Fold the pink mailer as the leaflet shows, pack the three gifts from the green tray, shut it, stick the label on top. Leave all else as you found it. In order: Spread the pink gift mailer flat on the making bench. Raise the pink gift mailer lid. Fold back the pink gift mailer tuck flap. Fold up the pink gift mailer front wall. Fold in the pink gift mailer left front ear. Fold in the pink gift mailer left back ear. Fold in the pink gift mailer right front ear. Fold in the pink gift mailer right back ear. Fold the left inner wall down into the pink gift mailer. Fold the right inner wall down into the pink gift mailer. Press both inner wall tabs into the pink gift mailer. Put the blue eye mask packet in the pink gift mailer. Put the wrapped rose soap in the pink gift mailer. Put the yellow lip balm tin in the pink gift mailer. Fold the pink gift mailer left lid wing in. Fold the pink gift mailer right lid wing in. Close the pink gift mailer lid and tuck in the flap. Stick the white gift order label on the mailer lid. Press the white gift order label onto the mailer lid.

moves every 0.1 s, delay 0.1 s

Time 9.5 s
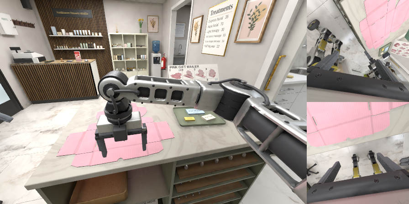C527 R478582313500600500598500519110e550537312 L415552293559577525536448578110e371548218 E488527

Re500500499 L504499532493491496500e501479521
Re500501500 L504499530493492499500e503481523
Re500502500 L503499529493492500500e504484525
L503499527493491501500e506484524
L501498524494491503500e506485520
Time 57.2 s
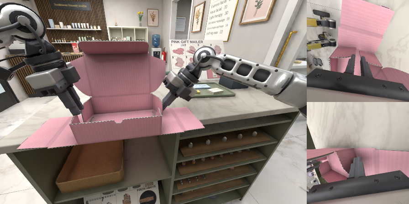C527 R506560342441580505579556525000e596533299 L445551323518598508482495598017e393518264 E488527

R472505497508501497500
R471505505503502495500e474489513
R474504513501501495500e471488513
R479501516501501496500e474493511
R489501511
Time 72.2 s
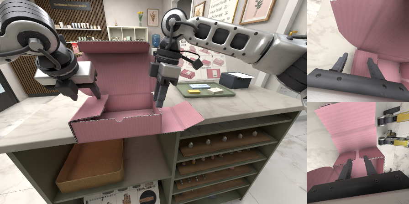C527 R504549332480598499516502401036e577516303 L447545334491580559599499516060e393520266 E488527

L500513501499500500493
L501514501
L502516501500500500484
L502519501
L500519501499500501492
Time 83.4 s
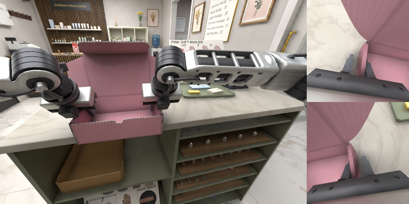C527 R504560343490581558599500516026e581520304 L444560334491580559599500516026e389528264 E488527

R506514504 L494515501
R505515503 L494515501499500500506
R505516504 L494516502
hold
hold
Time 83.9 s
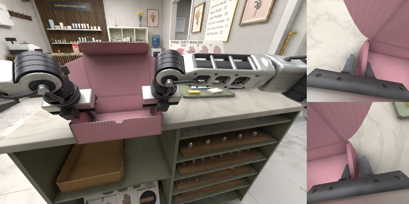C527 R503562343490582557599501517025e581521305 L444562334492581558599499515025e388529264 E488527

hold
hold
hold
R504508504502501499510 L495508503502500502510
R505502506 L497502504
R509500513502499499500 L503501510502499501500
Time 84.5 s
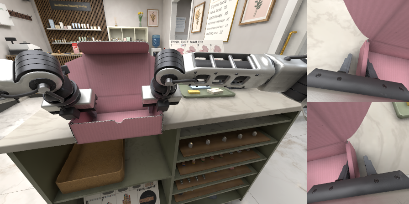C527 R504562343491582556599500516035e580521304 L444562333491582557599500516035e389528264 E488527

R514501521502497500500 L511501517502498500500
R516502523502497501500 L516501518502498500500
R515501521502498500491 L515501517502498500491
R510502514 L509502511
R504502507
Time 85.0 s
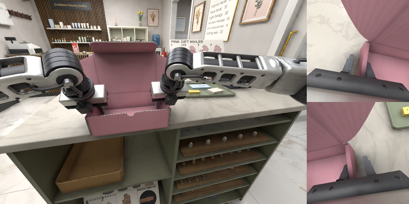C527 R510561351489581557598500519028e586523302 L451561340490581557598499519026e395527270 E488527

R503502503501500500500
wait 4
B501500500
B502500500
B504500500
L498502502 B505500500
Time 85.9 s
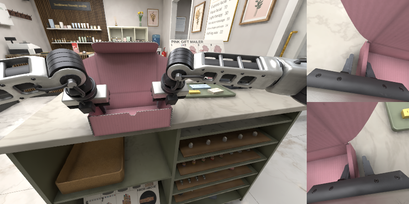C527 R511561352489581557598500520027e586523302 L451561341489581558598499519026e396527271 E488527

B506500500
B507500500
B508500500
B508500500
B509500500
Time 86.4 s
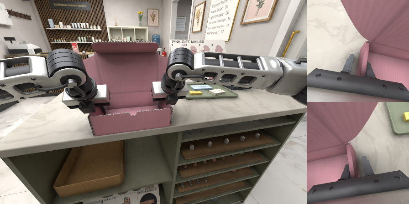C527 R511561352489581557598500520027e586523302 L451561341489581558598499519026e396527271 E488527

B510500500
B510500500
B510500500
B510500500
B511500500
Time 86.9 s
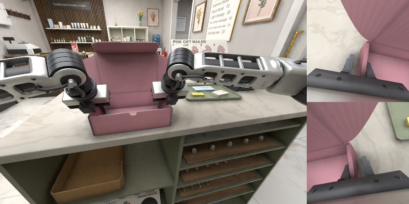C527 R511561352489581557598500520027e587523301 L451561341489581558598499519026e396527271 E488527

B510500500
B510500500
B509500500
B509500500
B508500500
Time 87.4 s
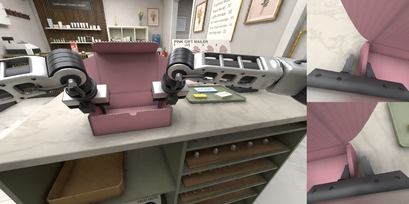C527 R511561352489581557598500520027e586523302 L451561341489581558598499519026e396527271 E488527

B507500500
B506500500
B505500500
B504500500
hold
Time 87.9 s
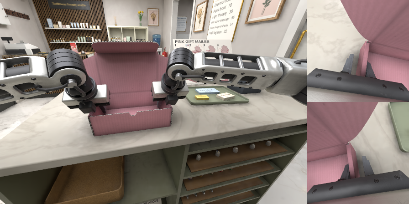C527 R511561352489581557598500520027e586523302 L451561341489581558598499519026e396527271 E488527

B501500500
hold
B502500500
B504500500
B506500500
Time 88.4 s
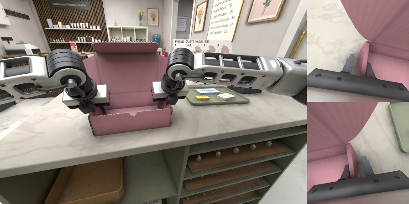C527 R511561352489581557598500520027e586523302 L451561341489581558598499519026e396527271 E488527

B507500500
B508500500
B509500500
B510500500
B510500500
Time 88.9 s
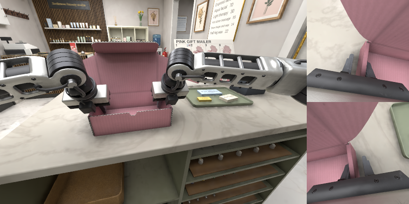C527 R511561352489581557598500520027e586523301 L451561341489581558598499519026e396527271 E488527

B509500500
B509500500
B508500500
B507500500
B505500500
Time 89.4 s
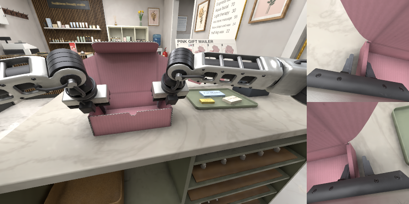C527 R511561352489581557598500520027e586523302 L451561341490581558598499519026e396527271 E488527

B503500500
hold
hold
R497500500500500500507 L504499501500500500508
R494497499 L507496499
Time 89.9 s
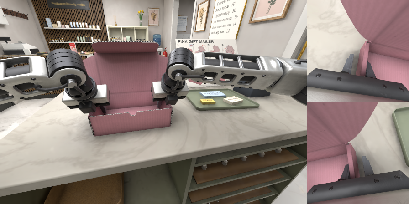C527 R511561352489581557598500519027e586523302 L451561341489581557598500519029e396527271 E488527

R496487492 L507487492
R501476484 L505477484
R504471480 L504472480
R504472480 L504472480
R504473480 L504473481
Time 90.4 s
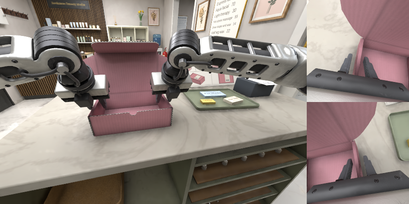C527 R510551345488581557598500520034e586519300 L454551333490581558598499519034e397523270 E488527

R507473481499500500510 L502474480499498499506
R519474483497500499500 L490476481496487491500
R531475486494501499525 L478479481492477483506
R537480490490505498500 L473481482491472479500
R537487495488510497505 L473481483491471479507e487494482
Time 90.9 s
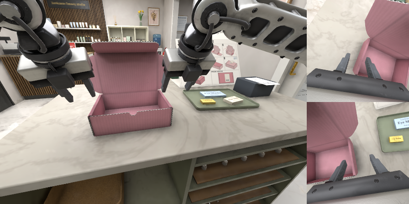C527 R521537335490585552598500518069e592514295 L449538323492587549590485542047e395517266 E488527

R533492508491517498500 L474482487491471480500e490491483
R528495520496522499500 L477482493491471480505e493488483
R524497526499523498500e494491499 L480484504491470481500e499489491
R523497527500524498500e492486498 L483485513491470482505e506492502
R522497528502524499500e490486498 L488489525491470483500
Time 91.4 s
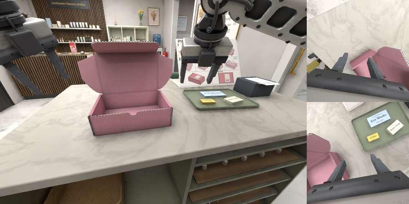C527 R537533343509590543598498483075e594511292 L436528320504595531543470585064e390512257 E488527

R521498528502523499500e489487499 L492490534491469484504
R520498527502522498500e486490502 L494492539491470486500
R519498525502522498500 L495493540492472487500
R519499525503522499500 L497496528495481491500
R519501526503522499500e481493506 L499499512499492497500
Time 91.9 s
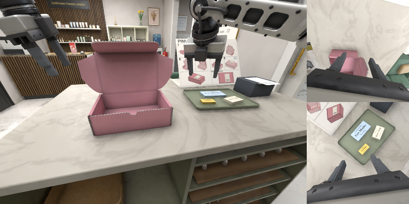C527 R548532357529588537582497442075e587505293 L432523338518596520484482597068e403508268 E488527

R519502527502523498500e476493507 L500500502
R519503527502523499500
R520509527502523499500
R519513527502523498500
R516515524502520498500
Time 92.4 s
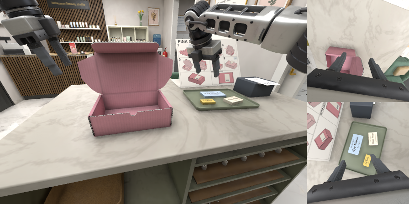C527 R560535372545587523549498413075e573505299 L432523340518596521480482596068e405508269 E488527

R513516520502517499500
R513516518502515499500
R508511511502509499500
R502504504
R501500501500500500500
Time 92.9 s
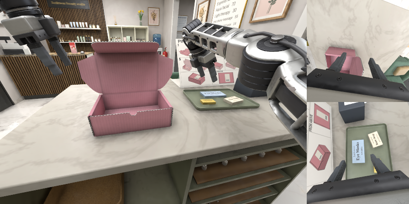C527 R566542380551585513524500403075e557514306 L432523340518596521481482597068e405508269 E488527

hold
R499500500
R500501500500500500505
R504512501499497504500
R507528503498493509500
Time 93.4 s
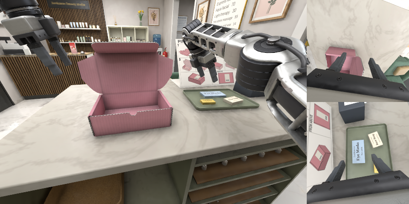C527 R566542381550586513524500403080e556514307 L432523340518596521481482597068e405508269 E488527

R509536503498494509500
R508536503498496506500
R505528502
R503518501
R502512501
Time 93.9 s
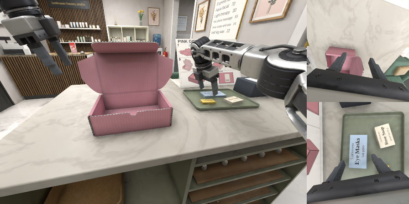C527 R570559382540591513532500405080e570519307 L432523340518596521481482597068e405508269 E488527

R502510500
R501507500
hold
hold
R500500500500500500465
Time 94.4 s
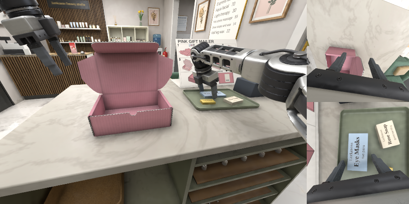C527 R571563382540591513532500405080e571521307 L432523340518596521481482597068e405508269 E488527

hold
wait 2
R500500500500500500490
R499496500500500500490
R498489499
R496478499
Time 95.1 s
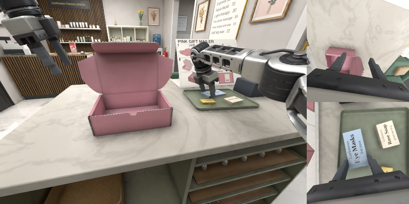C527 R570562382540591514532500405056e571521307 L432523340518596521481482597068e405508269 E488527

R494469498
R495476498
R499490499
hold
hold
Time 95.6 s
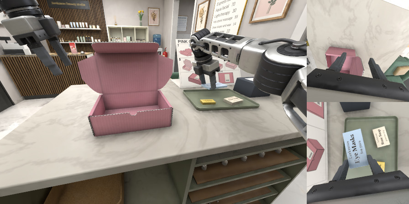C527 R569552382539591514532500405056e567517306 L432523340518596521481482597068e405508269 E488527

R497482499
R495464499
R493455495500497500500
R492456491500493500500
R492466489500490500500
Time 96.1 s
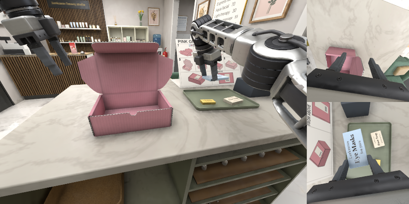C527 R567539381539591514534500406056e558513306 L432523340518596521481482597068e405508269 E488527

R491484487500488500500
R491497485500488500500
R491500485500488500500
R488501483499486500500
R483503477499480500500
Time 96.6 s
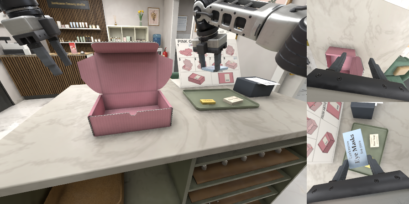C527 R562530374536591523553500415056e571505300 L432523340518596521481482597068e405508269 E488527

R481504471500476500500
R480504469500475501500e532499484
R478504469499474501500e527500485
R478505469499474500500
R478505469499474500500
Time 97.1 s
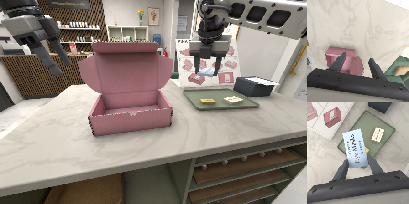C527 R551532359522591536584500446056e588505292 L432523340518596521481482597068e405508269 E488527

R477504469499474500500
R474504468500475500500
R467505467500475501500
R460506468499477501500
R455506471499481500500e487493504
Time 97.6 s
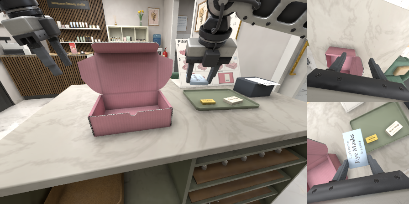C527 R536534341503590543600500493056e596507288 L432523340518596521481482597068e405508269 E488527

R451505475499485500500e478488507
R450504479500489500500e471488511
R449504483500493500500e465488512
R448504487e459487511
R447503489500499501500e455488510
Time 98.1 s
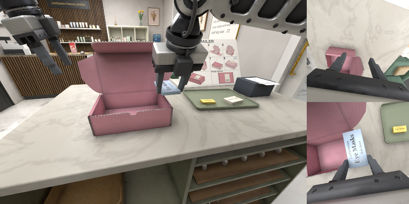C527 R510537328493591541598499518056e583501292 L432523340518596521481482597068e405508269 E488527

R447504491500499501500e453490508
R447505492
R447507494
R453513498
R469526508
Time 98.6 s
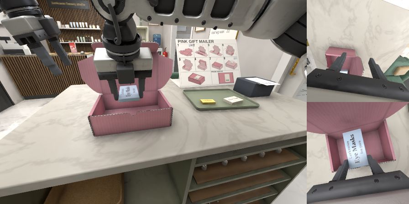C527 R481540323492591541598500519056e556497297 L432523340518596521481482597068e405508269 E488527

R484539515
R493546517
R497543512e496516509
R499528506
R500513502500500500510
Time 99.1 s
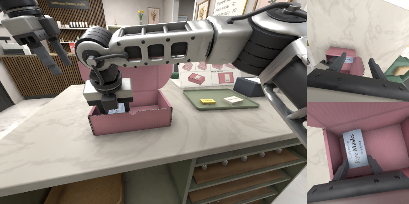C527 R471560329492591541598500519056e547505302 L432523340518596521481482597068e405508269 E488527

hold
hold
hold
hold
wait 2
R502481492
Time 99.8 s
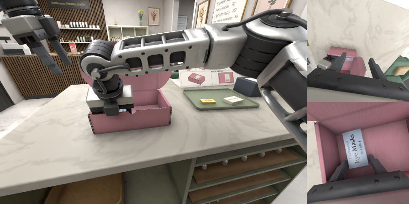C527 R471563330492591541598500519066e547506302 L432523340518596521481482597068e405508269 E488527

R503462484
R504455481
R507458483
R521466489
R536475497
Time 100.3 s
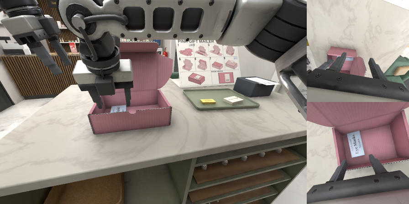C527 R474543322492591541598500520066e550498298 L432523340518596521481482597068e405508269 E488527

R545484503
R548491507499500500497e546501495
R549495509
R549496509
R549496510500502499500
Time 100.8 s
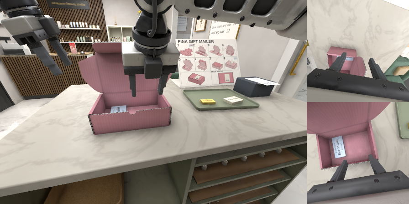C527 R499537324491591540598501520063e572498295 L432523340518596521481482597068e405508269 E488527

R548496512500504499500
R548497514499507499500
R548497516499510499500e529509487
R548496518500514500500e525507487
R548496519500517500497e520507489
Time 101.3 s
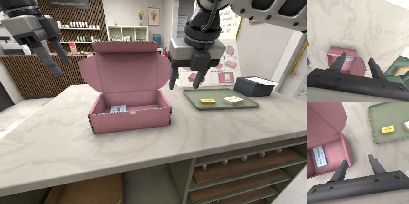C527 R526534332497591540600500507063e592504289 L432523340518596521481482597068e405508269 E488527

R546496521500520499500
R543497521500523499500
R538497520501524499500
R536497520501524499500
R534498520500524500500
